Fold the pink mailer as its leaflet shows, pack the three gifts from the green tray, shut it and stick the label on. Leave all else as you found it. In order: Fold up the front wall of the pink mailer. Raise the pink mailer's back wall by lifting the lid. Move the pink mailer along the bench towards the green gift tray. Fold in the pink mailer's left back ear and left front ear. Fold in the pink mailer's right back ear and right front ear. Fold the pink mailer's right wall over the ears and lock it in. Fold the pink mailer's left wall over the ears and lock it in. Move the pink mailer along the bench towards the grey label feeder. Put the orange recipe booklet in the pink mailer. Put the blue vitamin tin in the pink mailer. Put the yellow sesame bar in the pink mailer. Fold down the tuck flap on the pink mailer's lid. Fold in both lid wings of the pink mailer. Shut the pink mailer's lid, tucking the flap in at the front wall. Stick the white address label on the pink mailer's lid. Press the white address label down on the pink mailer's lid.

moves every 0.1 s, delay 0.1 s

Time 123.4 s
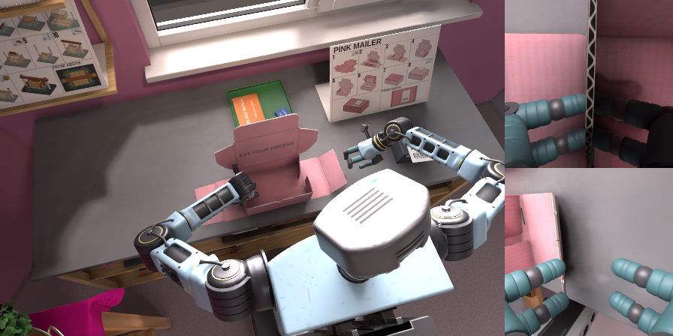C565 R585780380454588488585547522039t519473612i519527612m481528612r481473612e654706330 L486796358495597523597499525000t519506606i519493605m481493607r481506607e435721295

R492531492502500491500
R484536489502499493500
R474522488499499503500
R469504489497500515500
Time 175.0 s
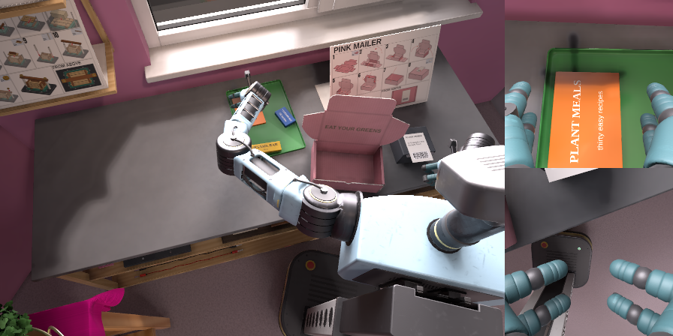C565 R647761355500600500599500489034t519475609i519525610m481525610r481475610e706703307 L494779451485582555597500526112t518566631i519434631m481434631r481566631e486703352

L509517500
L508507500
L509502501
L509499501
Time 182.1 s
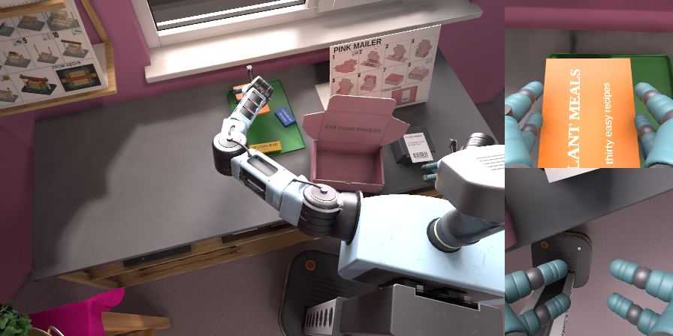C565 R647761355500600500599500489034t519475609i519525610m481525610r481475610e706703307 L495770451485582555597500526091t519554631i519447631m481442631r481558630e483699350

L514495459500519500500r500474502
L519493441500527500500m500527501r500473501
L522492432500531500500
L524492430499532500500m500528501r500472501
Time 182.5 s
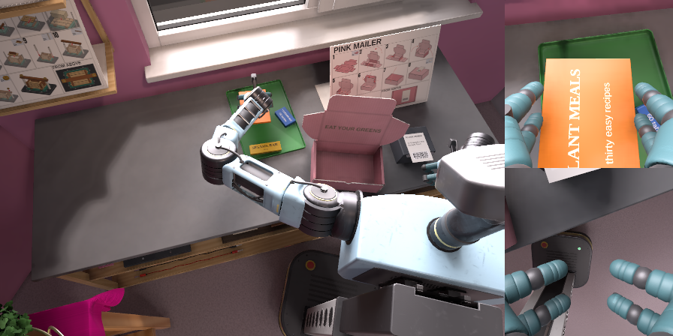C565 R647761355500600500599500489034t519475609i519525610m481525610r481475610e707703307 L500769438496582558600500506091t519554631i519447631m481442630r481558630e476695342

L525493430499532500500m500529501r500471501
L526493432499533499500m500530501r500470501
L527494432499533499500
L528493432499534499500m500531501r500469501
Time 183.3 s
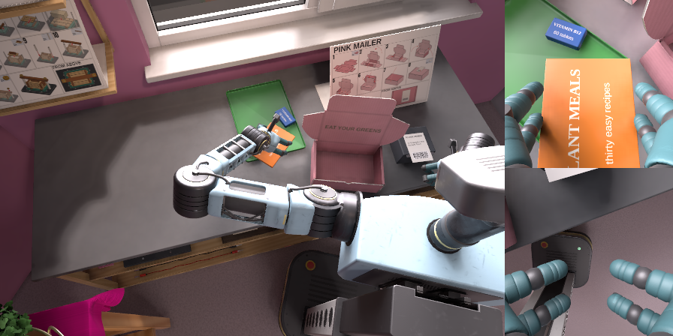C565 R647761355500600500599500489034t519475609i519525610m481525610r481475610e706703307 L519764393538582543574501433091t519554631i519447631m481442630r481557630e465676315

L555497458499538499500m500535500r500465500
L561498462499539499500
L564498466499538499500m500536499r500464499
L567498476499534499500m500537499r500463499
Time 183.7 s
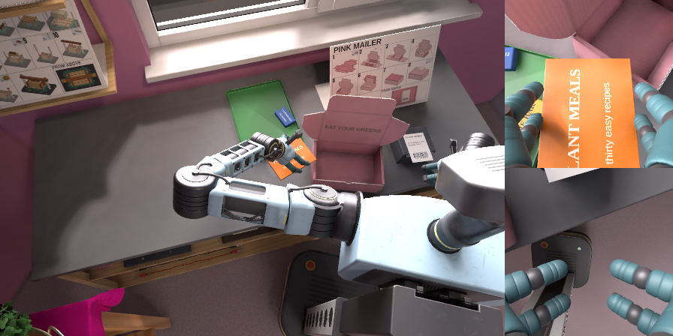C565 R647761355500600500599500489034t519475609i519525610m481525610r481475610e706703307 L535764381551582526545500411091t519554631i519447631m481442630r481557630e465677316

L570497488500528500500m500538499
L572497497500523500500r500462499
L572496502500521500500m500539499r500461499
L572496503500520499500
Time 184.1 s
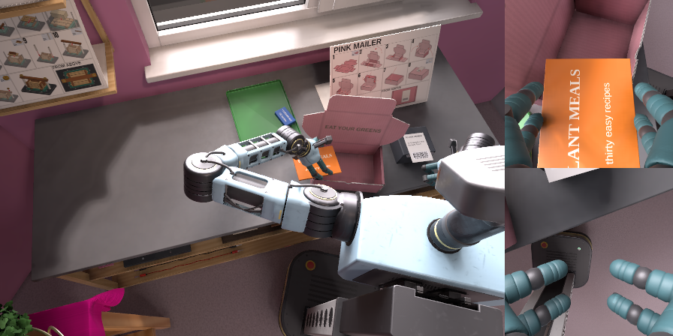C565 R647761355500600500599500489034t519475609i519525610m481525610r481475610e706703307 L557763377556582508515500401091t519554631i519447631m481443630r481557630e468687328

L571498503500519499500m500540499r500460499
L560509507501516499500e539531547
L545523511501512500500m500541499
L526538510m500542498r500459498
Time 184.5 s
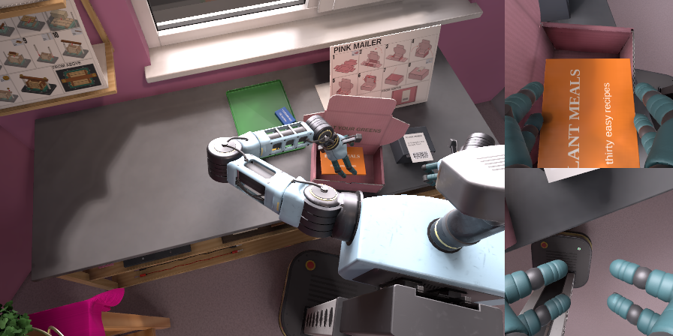C565 R647761355500600500599500489034t519475609i519525610m481525610r481475610e706703307 L579765378558582496494499400091t519554631i519447631m481443630r481557630e479699346

L512547505r500458498
L503550501m500543498
L499547499
L498539499m500544498r500457498
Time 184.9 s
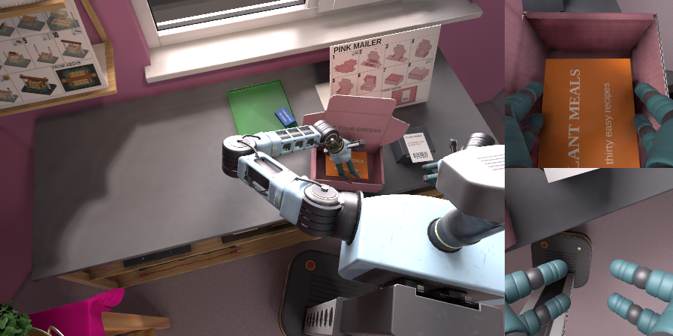C565 R647761355500600500599500489034t519475609i519525610m481525610r481475610e706703307 L584779380557582494489500401091t519554631i519447631m481443630r481557630e487707352

L498530499
L498518499m500545498r500456498
hold
Lm500546498r500455498
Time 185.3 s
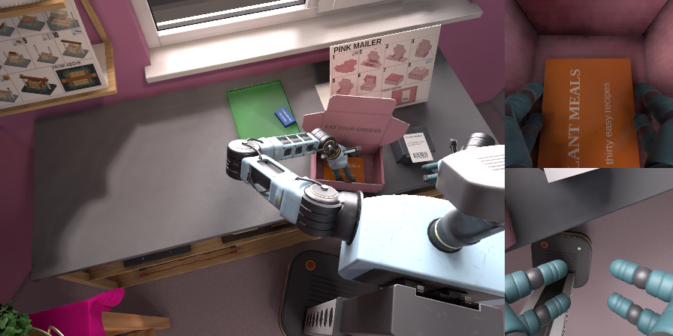C565 R647761355500600500599500489034t519475609i519525610m481525610r481475610e706703307 L584788380557582494490500401091t519554631i519447631m481443630r481557630e490712352

hold
L499500499m500547498
Lm500547497r500454497
hold
Lr500453497
L498501500
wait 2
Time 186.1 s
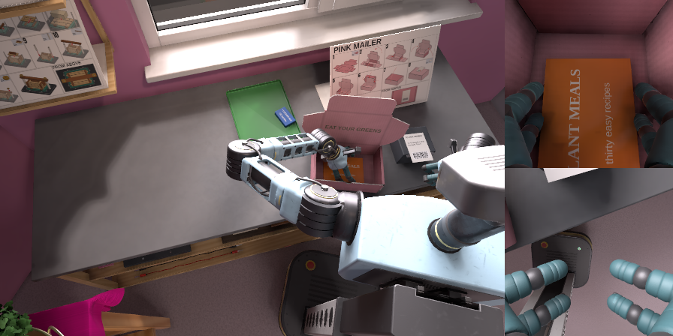C565 R647761355500600500599500489034t519475609i519525610m481525610r481475610e706703307 L584789380557582494490500400091t519554631i519447631m481443630r481557630e490712352

hold
Lt500506500i500494500m500542501r500458501
Lt500510500i500490500m500537505r500463505
Lm500535505r500465505
Lm500534505r500466505
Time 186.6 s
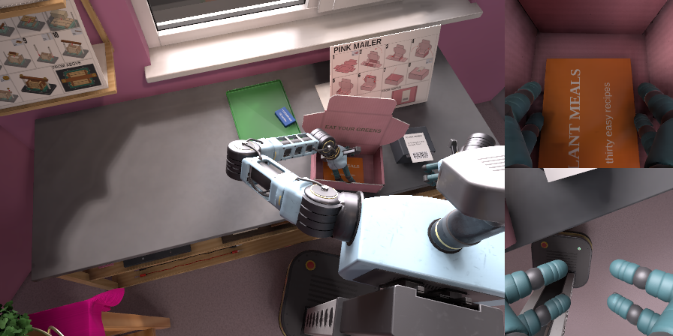C565 R647761355500600500599500489034t519475609i519525610m481525610r481475610e706703307 L584789380557582494490500400101t519559631i519442631m481443632r481558631e490712352

L500500499m500533504r500467504
L500486499m500532503r500468504
L500468499m500530503r500469503
L501451499m500529503r500471503
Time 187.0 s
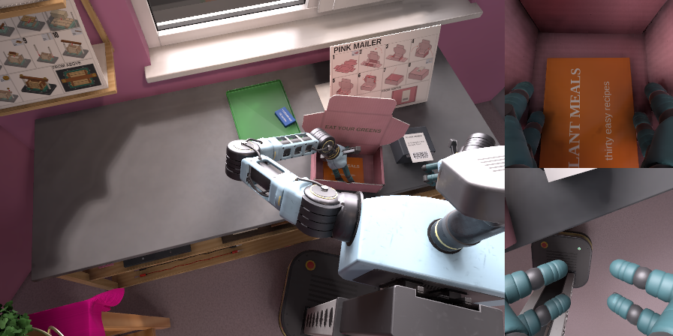C565 R647761355500600500599500489034t519475609i519525610m481525610r481475610e706703307 L583788380557582494490500400111t518564631i519437631m481442634r481558634e490711351

L500443497t500496500i500504500m500513503r500487503
L494445492500499500500i500505500m500498499r500502499
L484450487499497500500t500496500m500494498r500506498
L465465488499493500500t500496500i500504500m500494498r500506498
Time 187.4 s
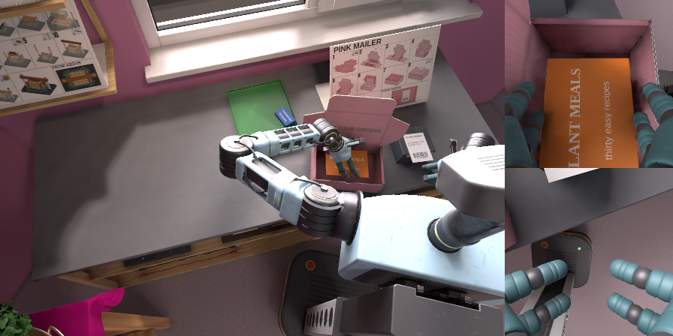C565 R647761355500600500599500489034t519475609i519525610m481525610r481475610e706703307 L582769379557582495491501400104t518560631i519440631m481441633r481559633e483703349

L448481490499490500500t500499500m500498499r500502499
L435494493500487500500t500492501i500513502m500512502r500488502
L429500496500486500500t500498500i500501500m500502499r500498499
L429504503500485500500m500501498r500499498
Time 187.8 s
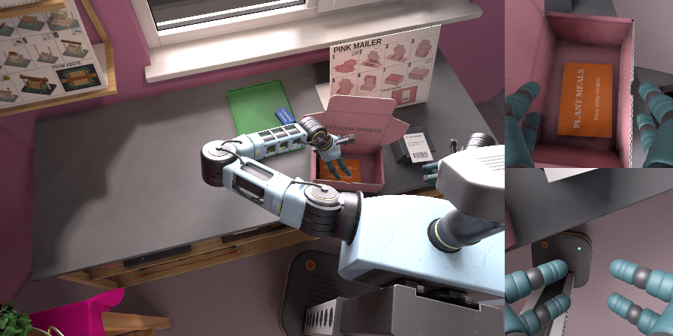C565 R647761355500600500599500489034t519475609i519525610m481525610r481475610e706703307 L569763377557582501501500400096t519557632i519444632m481439633r481561633e474695340

L431508511500485500500t500502499m500498498r500502498
L434511520499485500500m500501499r500498499
L436513526500485500500t500495501i500508501m500508502r500492502
L444513535500487500500t500486501i500521501m500520503r500480503
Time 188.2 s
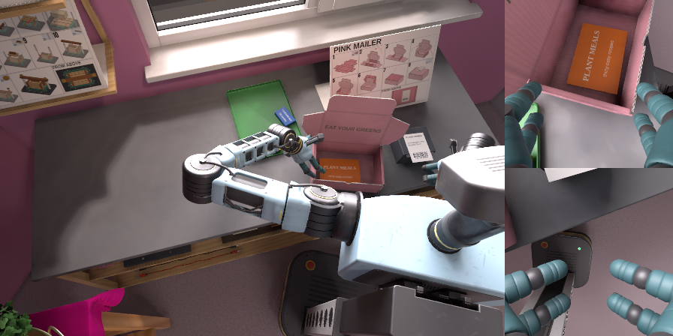C565 R647761355500600500599500489034t519475609i519525610m481525610r481475610e706703307 L546765380557582510517500402095t519556631i519444632m481442631r481558631e467685326

L453512544500488501500t500498500i500502500m500502500r500498500
L465510554500490501500t500505499i500493499m500496498r500504498
L475509562500491501500
L481509566501492501500
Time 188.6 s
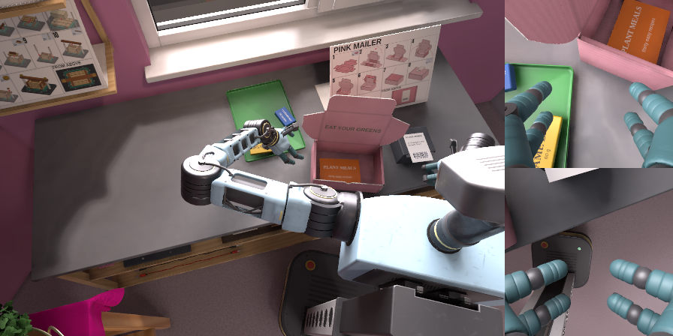C565 R647761355500600500599500489034t519475609i519525610m481525610r481475610e706703307 L529770397555582518532499405088t519553632i519449632m481448632r481552632e468687329

L486508568501492501500e520526538
L496506568501490501500e525524542
L508503568501488501500
L518501568501487501500
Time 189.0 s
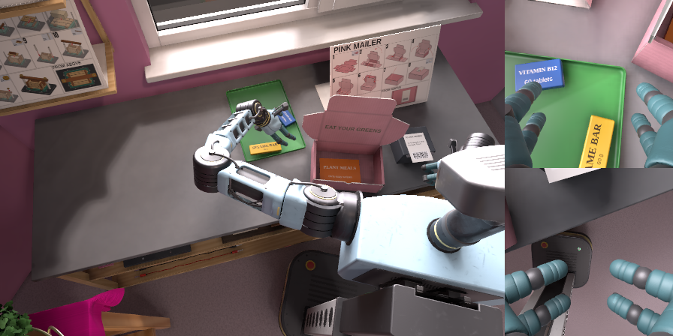C565 R647761355500600500599500489034t519475609i519525610m481525610r481475610e706703307 L524773419553582523541499409095t519556631i519444632m481444631r481556631e475696342

L522499566501487501500
L518499548501490501500
L512498527
hold
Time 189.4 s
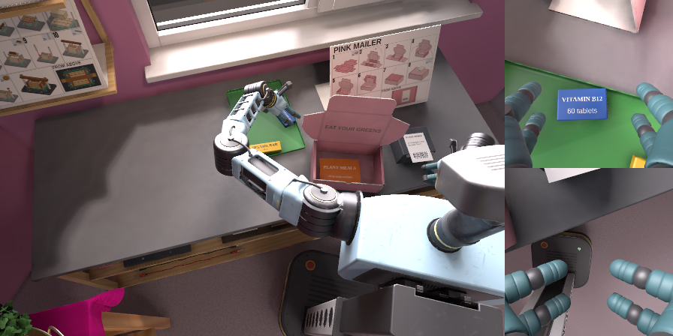C565 R647761356500600500599500489034t519475609i519525610m481525610r481475610e706703307 L530773437550582528551499414095t519556631i519444632m481444631r481556631e484700352

hold
hold
hold
hold
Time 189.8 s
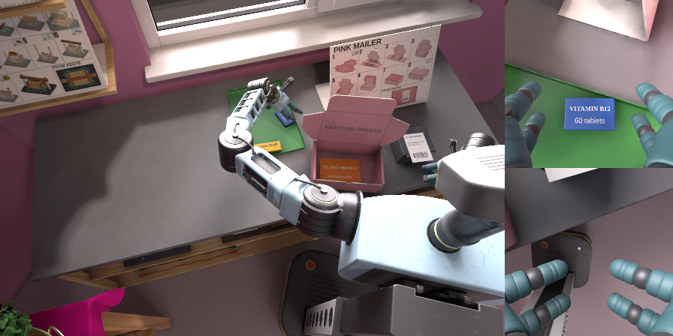C565 R647761355500600500599500489034t519475609i519525610m481525610r481475610e707703307 L531773440549582530553500415095t519556631i519444632m481444631r481556631e486701353

hold
L501499499
L501499499
hold
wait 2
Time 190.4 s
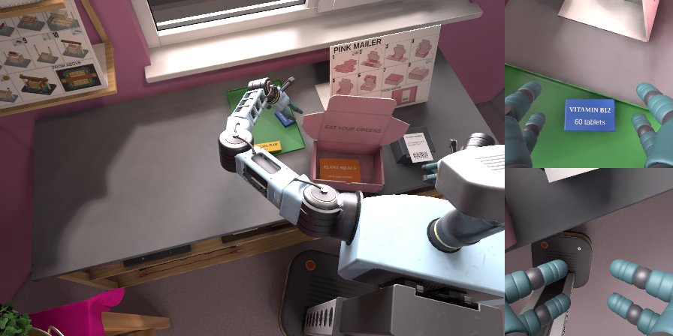C565 R647761355500600500599500489034t519475609i519525610m481525610r481475610e706703307 L531773440549582530553500415095t519556631i519444632m481444631r481556631e486701353

L504519499
L507537499500501500500
L507541499
L505531499
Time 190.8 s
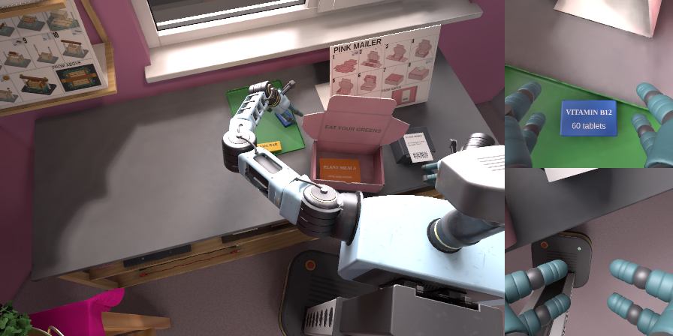C565 R647761355500600500599500489034t519475609i519525610m481525610r481475610e706703307 L532780440549582530552500415095t519556631i519444632m481444631r481556631e488703354

L502520498
L501514498
L500509498
hold
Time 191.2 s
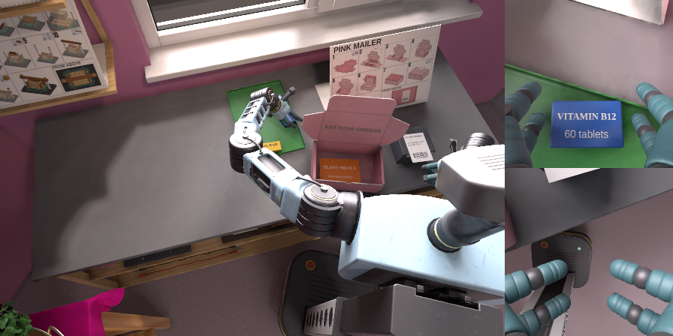C565 R647761355500600500599500489034t519475609i519525610m481525610r481475610e707703307 L533788440549582530552500415095t519556631i519444632m481444631r481556631e493709356

L500501499
Lt500494500i500505500m500506500r500494500
Lt500488500i500511500m500512500r500488500
Lm500512500r500488500
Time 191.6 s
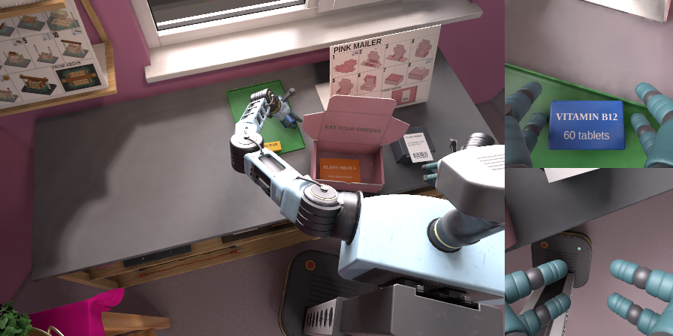C565 R647761355500600500599500489034t519475609i519525610m481525610r481475610e706703307 L533788440549582530552500415091t519553631i519446632m481446631r481554631e493709356

Lt500495500i500510500m500511500r500490500
Lt500496500i500503500m500501500r500499500
Lt500496500i500504499m500499500
Lt500499500i500500499m500502500r500498500
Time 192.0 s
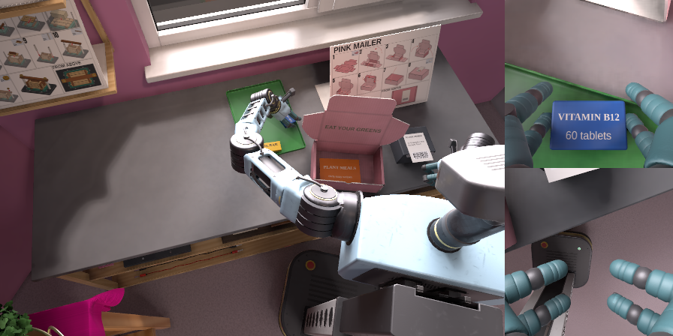C565 R647761355500600500599500489034t519475609i519525610m481525610r481475610e706703307 L533788440549582530552500415072t519544631i519456632m481453631r481547631e493709356

Lt500495500i500509500m500512500r500488500
Lt500488499i500520498m500525498r500476498
Lt500479497i500532494m500536494r500464494
L500497499t500503500i500496500m500505500r500495500
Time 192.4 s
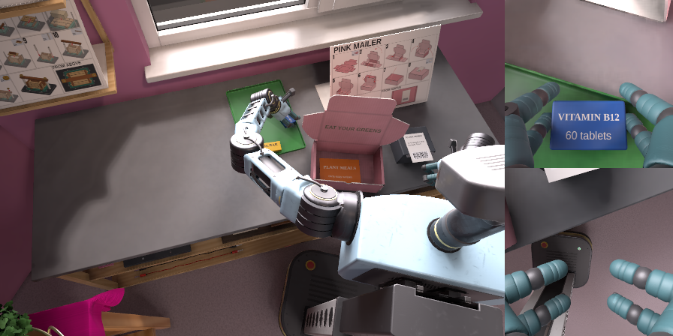C565 R647761355500600500599500489034t519475609i519525610m481525610r481475610e706703307 L533788440549582530552500415051t519535631i519468631m481455631r481545631e493709356

L500488499m500505500r500495500
L500476499m500506500r500494500
L500459499m500508500r500492500
L501449498m500509501r500491501
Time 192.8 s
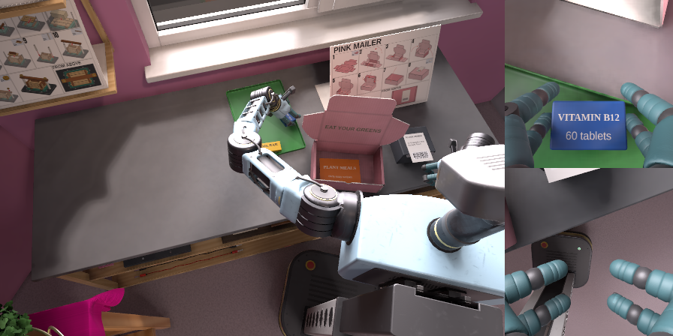C565 R647761355500600500599500489034t519475609i519525610m481525610r481475610e706703307 L533784440549582530552500415063t519540631i519462631m481454631r481546631e491707355

L501458498m500510501r500490501
L501475498m500511500r500489500
Lm500512500r500488500
Lm500513500r500487500
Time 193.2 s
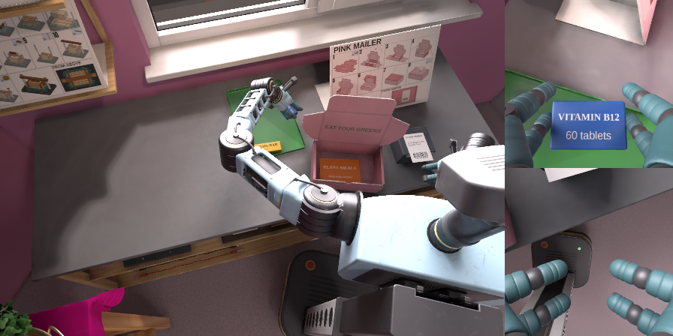C565 R647761355500600500599500489034t519475609i519525610m481525610r481475610e706703307 L533772440549582530552500415065t519541631i519459631m481454631r481546631e487701354

Lr500486500
Lm500514500r500485500
Lm500515499
Lm500516499r500484499
L500498498m500517499r500483499
Lm500518499r500482499
Lr500481499
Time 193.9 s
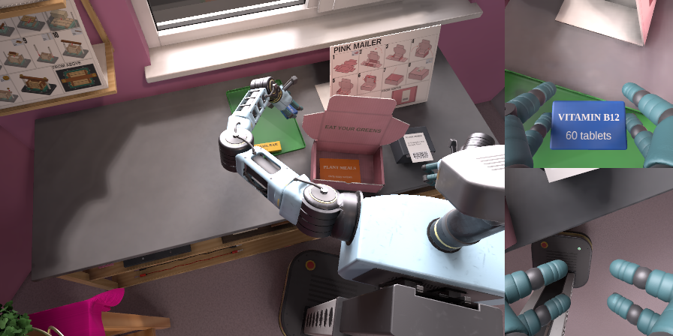C565 R647761355500600500599500489034t519475609i519525610m481525610r481475610e706703307 L533772440549582530552500415065t519541631i519459631m481455631r481545631e486701353

Lm500519499
L500499499m500520498r500480498
Lm500521498r500479498
Lm500522498r500478498
L497498490500502500500r500477498
L489497471500508500500m500523498
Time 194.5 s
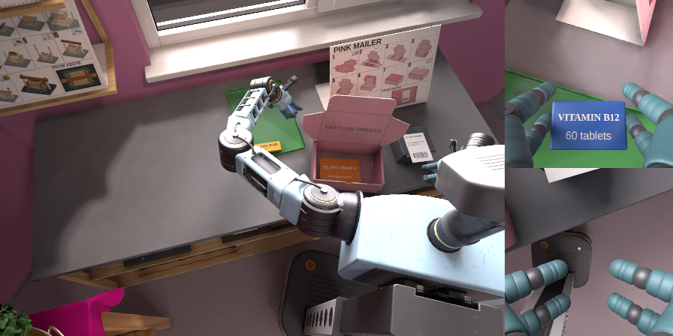C565 R647761355500600500599500489034t519475609i519525610m481525610r481475610e706703307 L533772440549582530552500415065t519541631i519459631m481455631r481545631e486701353

L482497452500513500500m500524497r500476497
L477496441500516500500m500525497r500475497
L482495436500516500500
L494492435500514500500m500526497r500474497
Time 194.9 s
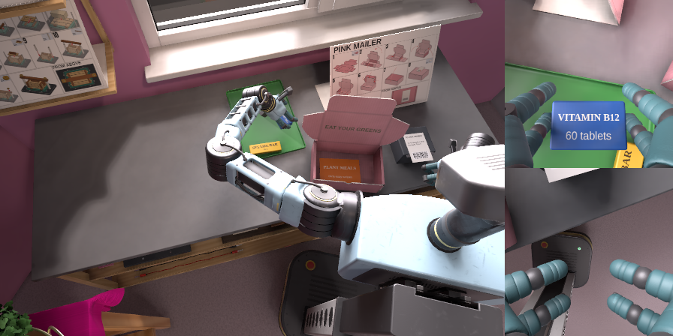C565 R647761355500600500599500489034t519475609i519525610m481525610r481475610e707703307 L527771426552582524541501409066t519541631i519459631m481455631r481545631e479698346

L507491435499512500500m500527497r500473497
L517489435499510500500
L522489435499509499500m500528496r500472496
L524489435499508499500m500529496r500471496
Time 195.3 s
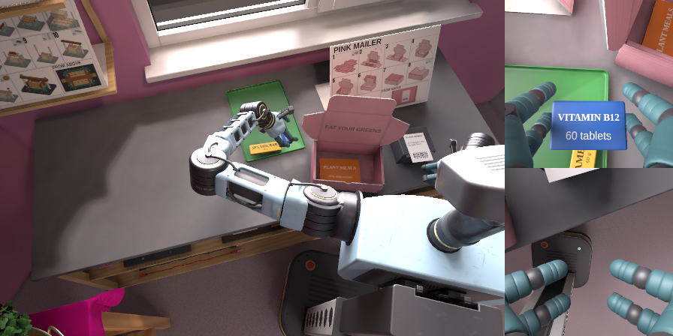C565 R647761355500600500599500489034t519475609i519525610m481525610r481475610e706703307 L529768405554582517529501404066t519541631i519459631m481455631r481545631e470691334

L530489441499509499500m500530496r500470496
L542489453499511499500
L554489464499512499500m500531495r500469495
L561490472499513500500m500532495r500468495
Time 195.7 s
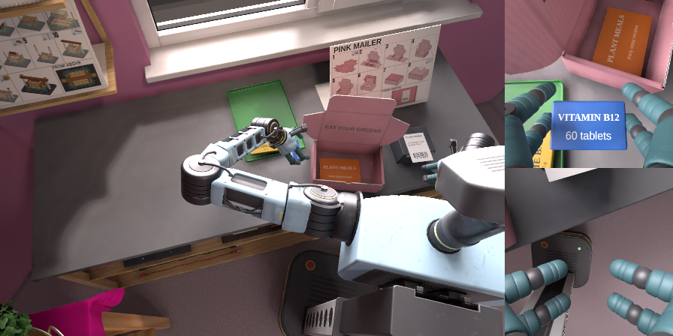C565 R647761355500600500599500489034t519475609i519525610m481525610r481475610e706703307 L539765387556582512519501402066t519541631i519459631m481455631r481545631e467684326

L565491477499513500500r500467495
L566493482500513500500m500533495e517523535
L567494487500513499500m500534494r500466494
L568495491500514499500r500465494
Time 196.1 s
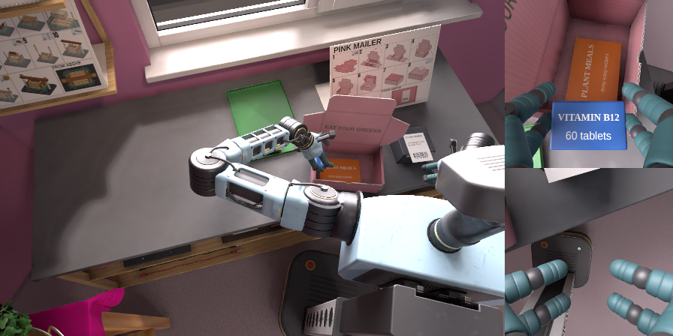C565 R647761355500600500599500489034t519475609i519525610m481525610r481475610e706703307 L560762380557582503505500400066t519541631i519459631m481455631r481545631e470690333

L562503496500512500500m500535494
L549517503500509500500m500536493r500464493
L532531507500506500500
L516541506m500537493r500463493
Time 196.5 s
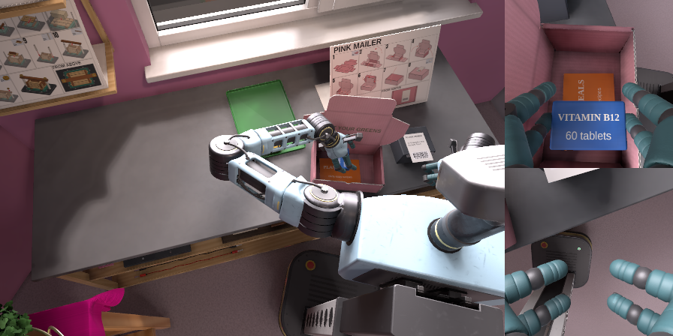C565 R647761355500600500599500489034t519475609i519525610m481525610r481475610e706703307 L579765379557582495492499400066t519541631i519459631m481455631r481545631e480699347

L506545503m500538493r500462493
L500544500r500462492
L499538499m500539492r500461492
L498530499m500540492r500460492
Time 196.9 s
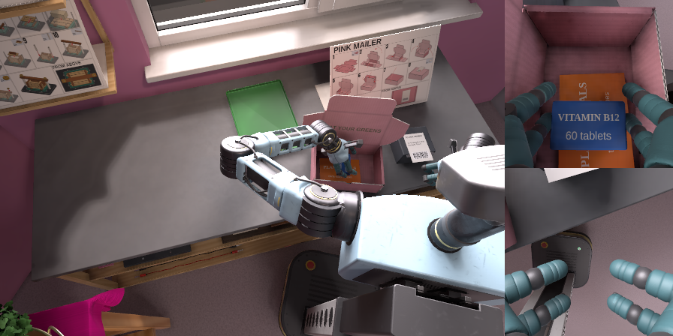C565 R647761355500600500599500489034t519475609i519525610m481525610r481475610e706703307 L582779380557582493489499401066t519541631i519459631m481455631r481545631e486706351

L499521499r500460491
Lm500541491r500459491
hold
Lm500542491r500458491
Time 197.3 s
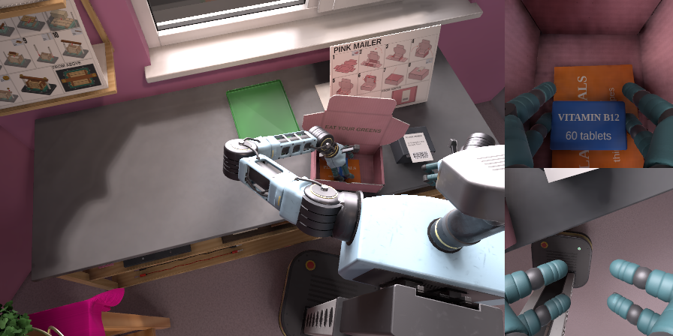C565 R647761355500600500599500489034t519475609i519525610m481525610r481475610e706703307 L582786380557582494490499401066t519541631i519459631m481455631r481545631e488710351

hold
Lm500543491
Lm500543490r500457490
Lm500544490
Lr500456490
L499499500
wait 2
L500500499
hold
